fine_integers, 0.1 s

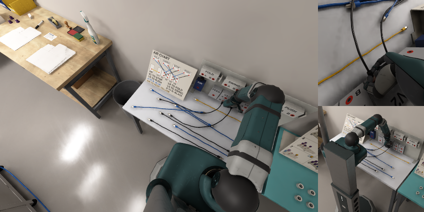R 669 -54 905, 35 -59 -73, -2 77 -64, 2, tips 18 35 106, 19 58 107, 7 45 62. Base. Camera -8 205 1846, 38 22 -90, 50 -86 0
66911,-5350,90482,-1930,26380,-9430,203,1814,3465,10563,1878,5812,10701,660,4523,6219,0,0,0

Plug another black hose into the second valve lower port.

67552,-5418,90678,-1884,26337,-9422,0,1659,4804,9899,2144,4396,9779,663,4444,6271,1,0,0
